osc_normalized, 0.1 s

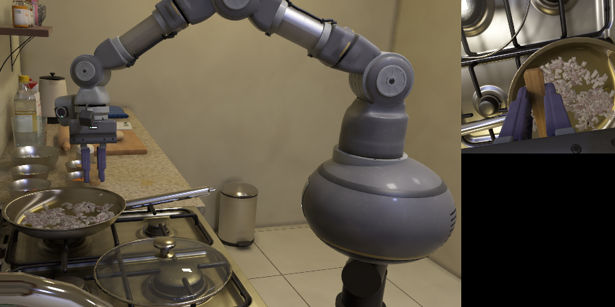R 551 328 170, -10 9 -99, 70 71 -1, 20. Camera -120 1084 493, 41 -88 -25, -90 -43 6

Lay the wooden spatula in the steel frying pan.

[-0.037, 0.116, -0.013, 0.011, 0.007, 0.019, 1.00]
